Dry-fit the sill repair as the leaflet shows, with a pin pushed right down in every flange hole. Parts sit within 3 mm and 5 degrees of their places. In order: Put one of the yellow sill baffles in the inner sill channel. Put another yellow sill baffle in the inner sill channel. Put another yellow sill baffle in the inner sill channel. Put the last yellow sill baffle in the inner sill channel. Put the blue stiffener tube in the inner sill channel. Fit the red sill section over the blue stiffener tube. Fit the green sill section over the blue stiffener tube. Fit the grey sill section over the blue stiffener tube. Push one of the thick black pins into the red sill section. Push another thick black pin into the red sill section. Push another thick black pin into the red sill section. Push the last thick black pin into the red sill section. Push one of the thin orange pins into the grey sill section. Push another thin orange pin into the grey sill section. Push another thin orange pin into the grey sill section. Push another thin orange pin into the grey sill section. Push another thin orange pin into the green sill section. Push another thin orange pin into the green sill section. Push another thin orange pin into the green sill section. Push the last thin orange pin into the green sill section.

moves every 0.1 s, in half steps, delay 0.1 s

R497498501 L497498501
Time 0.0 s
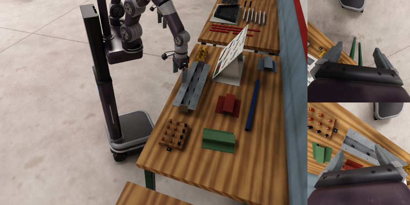C543 R529693497499600500466500594094e494585528 L512689661500600500466500594094e465581652

R497492501 L497494501
R497478501e499480502 L497480501e500482500
R496462502e500464500 L498462503e500464500
R496452502e500454500 L498452503e500454500
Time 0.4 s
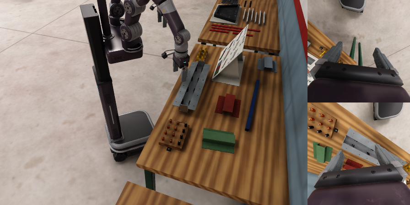C543 R529690497499600500466500594094e493584529 L512686661500600500466500594094e464580652

R496452502e499456502 L496454502e500456500
R499458502e501460498 L497460501e502460501
R499474502e504472498 L497476501e504472500
hold
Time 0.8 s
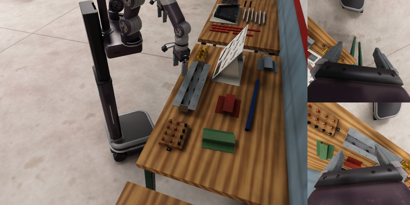C543 R529681497499600500466500594094e493574529 L512677661500600500466500594094e464570652

hold
hold
hold
hold
B501499498
